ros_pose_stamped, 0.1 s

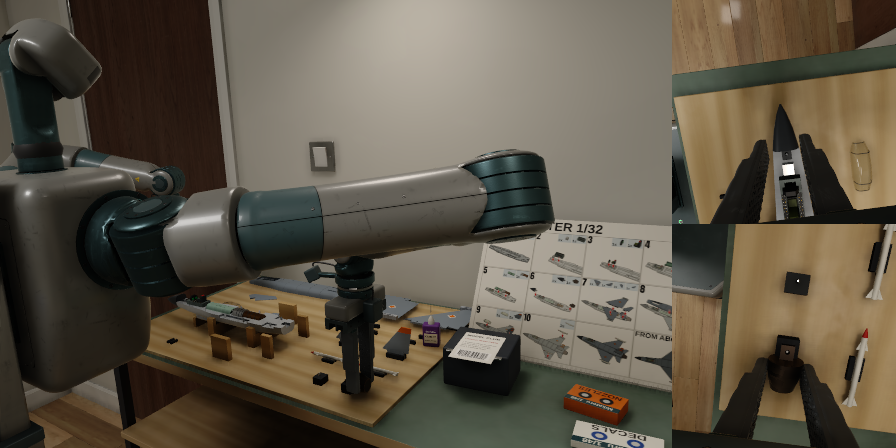R 397 -315 837, 0 1 -100, 100 -1 0, 36. L 495 306 917, 0 6 -100, 100 1 0, 34. Base. Camera -350 -816 1315, 80 57 -20, 57 -82 -6
right_pose: {position: {x: 0.3974, y: -0.3153, z: 0.8375}, orientation: {x: -0.709, y: -0.705, z: -0.002, w: 0.002}}
right_gripper: {position: 0.0357}
left_pose: {position: {x: 0.4947, y: 0.3064, z: 0.9167}, orientation: {x: -0.703, y: -0.711, z: -0.021, w: 0.022}}
left_gripper: {position: 0.0338}
base: {forward: 0.0000, left: 0.0000, turn_left: 0.000}

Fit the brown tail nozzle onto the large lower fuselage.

right_pose: {position: {x: 0.3973, y: -0.3153, z: 0.8457}, orientation: {x: -0.709, y: -0.705, z: -0.002, w: 0.002}}
right_gripper: {position: 0.0318}
left_pose: {position: {x: 0.4947, y: 0.2878, z: 0.9168}, orientation: {x: -0.703, y: -0.711, z: -0.009, w: 0.010}}
base: {forward: 0.0000, left: -0.0001, turn_left: 0.000}
